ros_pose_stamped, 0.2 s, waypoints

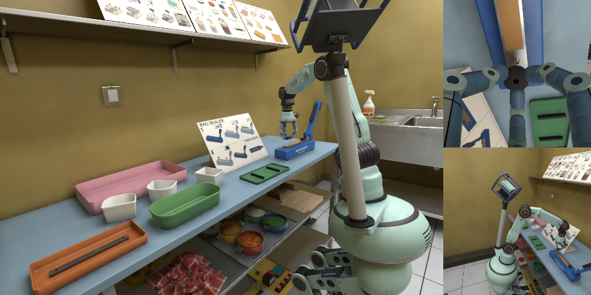R 386 -181 129, 0 1 -100, -76 66 0, 20, tips 0 -19 145, 15 9 144, -15 9 144. Base. Camera -315 979 435, 71 -65 -25, -69 -73 -7
pose: {position: {x: 0.3861, y: -0.1813, z: 0.1295}, orientation: {x: -0.415, y: 0.910, z: 0.003, w: 0.002}}
gripper: {position: 0.0201}
thumb: {thumb_x: 0.0000, thumb_y: -0.0194, thumb_z: 0.1451}
index: {index_x: 0.0151, index_y: 0.0089, index_z: 0.1444}
middle: {middle_x: -0.0148, middle_y: 0.0089, middle_z: 0.1444}
base: {forward: 0.0000, left: 0.0000, turn_left: 0.000}

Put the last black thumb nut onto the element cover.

pose: {position: {x: 0.3860, y: -0.1809, z: 0.1296}, orientation: {x: -0.414, y: 0.910, z: 0.002, w: 0.002}}
gripper: {position: 0.0050}
thumb: {thumb_x: 0.0000, thumb_y: -0.0022, thumb_z: 0.1361}
index: {index_x: -0.0029, index_y: -0.0061, index_z: 0.1314}
middle: {middle_x: 0.0032, middle_y: -0.0050, middle_z: 0.1324}
base: {forward: 0.0000, left: 0.0002, turn_left: 0.000}
